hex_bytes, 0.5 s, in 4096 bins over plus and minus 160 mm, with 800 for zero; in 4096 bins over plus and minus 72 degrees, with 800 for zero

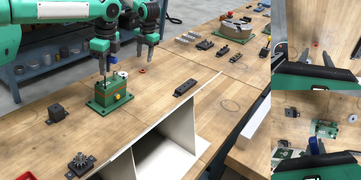R -71 408 674, 0 100 0, 37 0 93, 17. L 77 499 961, 0 100 0, 75 0 -66, 50. Camera 580, 4 58 81, 100 -7 0

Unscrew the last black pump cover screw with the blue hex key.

8037F88057FF7FFE76FFF8008008008008008008BA
